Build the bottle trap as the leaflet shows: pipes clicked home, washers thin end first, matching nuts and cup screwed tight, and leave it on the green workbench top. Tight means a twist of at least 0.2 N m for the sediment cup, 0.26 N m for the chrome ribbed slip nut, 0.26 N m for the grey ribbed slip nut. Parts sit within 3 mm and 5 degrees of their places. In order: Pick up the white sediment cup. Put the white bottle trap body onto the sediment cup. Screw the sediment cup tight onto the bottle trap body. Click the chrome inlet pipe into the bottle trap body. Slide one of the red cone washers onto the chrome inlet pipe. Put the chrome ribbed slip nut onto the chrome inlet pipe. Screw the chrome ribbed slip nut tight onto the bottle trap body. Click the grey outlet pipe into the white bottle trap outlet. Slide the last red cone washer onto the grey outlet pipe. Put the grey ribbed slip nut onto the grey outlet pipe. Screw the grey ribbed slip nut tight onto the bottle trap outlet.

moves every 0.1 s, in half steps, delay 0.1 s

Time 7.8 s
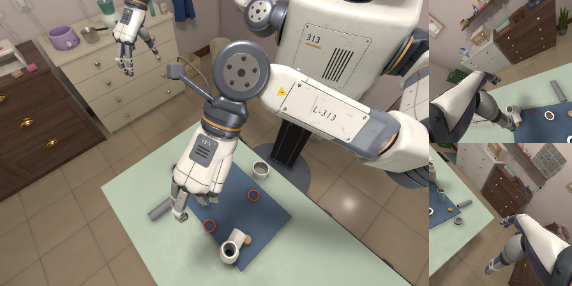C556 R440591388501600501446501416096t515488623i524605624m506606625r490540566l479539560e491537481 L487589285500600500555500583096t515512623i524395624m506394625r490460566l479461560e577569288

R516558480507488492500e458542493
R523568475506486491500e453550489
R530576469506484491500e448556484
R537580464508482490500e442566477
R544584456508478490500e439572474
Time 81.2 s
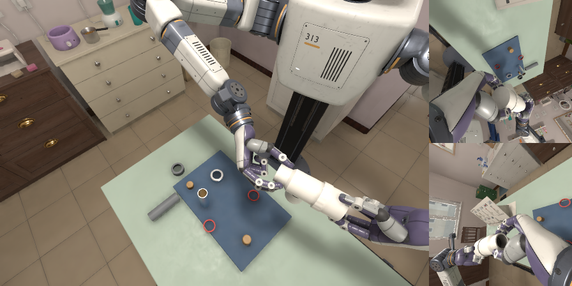C556 R529599295582501443453558434032t512522624i525568625m506570626r490543556l478542551e458547395 L554599278418500558499400500047t516485624i523422625m506423625r490457556l478458551e662605284

R500500500532500479500t509539485i496480494m499480492
R500500500534500478500t511539485 Lt499460487
R500500500534500478500
R500500500534500477500
R500500502530500479500 Lt498460487m501519494
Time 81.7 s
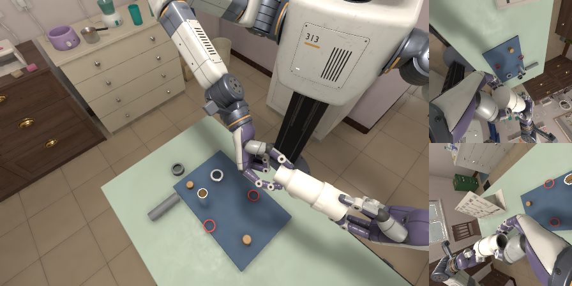C556 R529599295582501443465580452032t509522624i524567626m506571626r490543556l478542551e463538395 L554600278418500558499400499047t518485624i523422625m505423625r490457556l478458551e662605284

R500500502523500485500t515539484i497481493m500479491
R500500500516500488500
R500500500512498489500
R500500500512498491500t517539484 Lt497460487
R500500500512500491500
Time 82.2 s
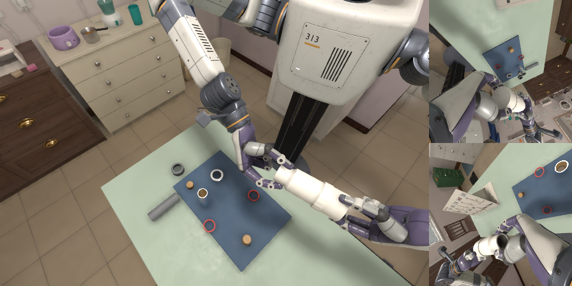C556 R529599295582501443475590465031t508522624i525566625m507571626r490543556l478542551e464536395 L554599278418500558499400499047t518485624i523422625m506423625r490457556l478458551e662605284

R500500502512500491500t518539484
R500500502512500491500
R500500500496500503500t518539484 L500500500500500500500t496460487i499522495
hold
Rt519540484
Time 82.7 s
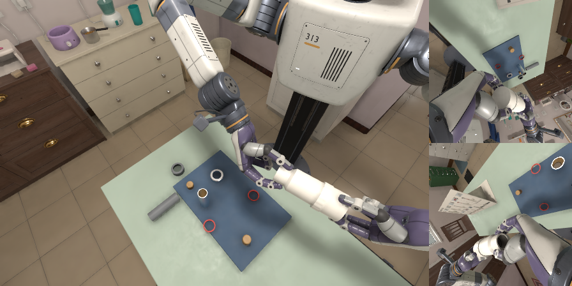C556 R529599295582502443475591467032t511522624i525567625m507571626r490543556l478542551e464536394 L554600278418500558498400498047t518485624i524422625m506423625r490457556l478458551e662605284

hold
Lt495460487i498521495
Lt496477495i499512498m500511497
Lt500498500i500501500m500501500
Lt500502500i500498500m500498500
Lt498504500i500496500m500496500
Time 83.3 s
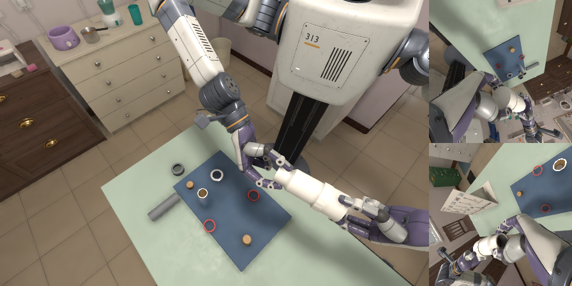C556 R529599295582502443475591467032t518522624i525568625m507570625r490543556l478542551e464536394 L554599278418500558498400498049t520486624i524420625m506424625r490457556l478458551e662605284

Rt505539484i496478493m499482493 Lt498510499i500492500m500490500r500501502l500501501
Rt494531489i496481494m499489495 Lt498515499i500484499m500486500r500503503l500501503
Rt489526492i497483495m500493497 Lt498510500i500490500r500503504l500501503
Rt487526492 Lt498504500i500496500r500501506l501501506
Rt488526492i499484496 Lr500500505l500500504
